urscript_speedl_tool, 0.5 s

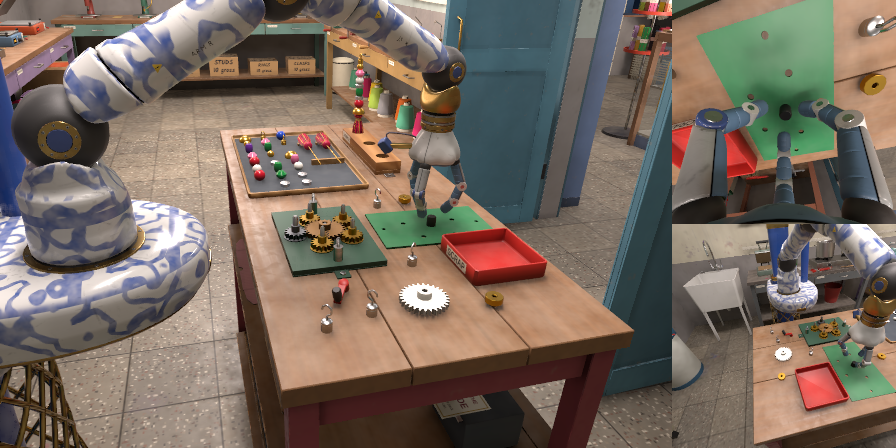R 182 403 921, -1 100 1, 51 0 86, 42, tips 0 -29 146, 23 14 147, -26 15 147. Base. Camera 1300, 1 44 90, 100 -2 0

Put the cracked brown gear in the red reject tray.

speedl(in_tool([0.160, -0.165, -0.061, 0.00, -0.01, -1.73]), a=5)
rq_move(165)
set_thumb([0.000, 0.000, 0.000])
set_index([0.000, 0.000, 0.000])
set_middle([0.004, -0.001, -0.001])
set_base([0.000, 0.000, 0.000])
